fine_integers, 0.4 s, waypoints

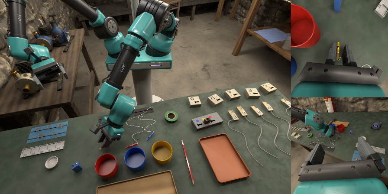R 583 -320 222, 76 62 -21, 63 -77 2, 94. L 772 -110 27, 44 -53 -73, -77 -64 0, 21. Camera 1074 113 633, -68 -6 -73, -2 100 -6
58285,-32001,22246,-20314,-7405,-16589,9400,77233,-11039,2702,24118,-11287,9521,2100

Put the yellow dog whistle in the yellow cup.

58283,-32002,22249,-20314,-7405,-16590,9400,77221,-11073,2169,24119,-11282,9519,2100
